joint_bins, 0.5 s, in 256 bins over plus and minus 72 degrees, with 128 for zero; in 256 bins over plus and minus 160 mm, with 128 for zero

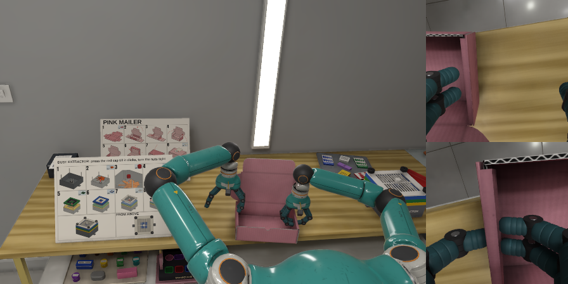R joints 103 53 -60 100 86 -98 -10, 520 -108 42, 1 0 -100, 19 98 0, 7, tips 0 -15 130, 12 9 131, -12 9 132. L joints 134 64 -93 94 110 -85 -46, 547 158 126, 0 0 -100, 21 98 0, 104, tips 0 75 145, 12 -47 147, -12 -46 147. Torso joints 344. Base. Camera -447 344 944, 87 -11 -48, -11 -99 3

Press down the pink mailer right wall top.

131 124 127 95 125 129 86 0 128 134 124 128 125 125 128 121 124 128 128 128 128 128 128 128 157 128 110 129 128 129 128 128 128 128 128 128 128 128
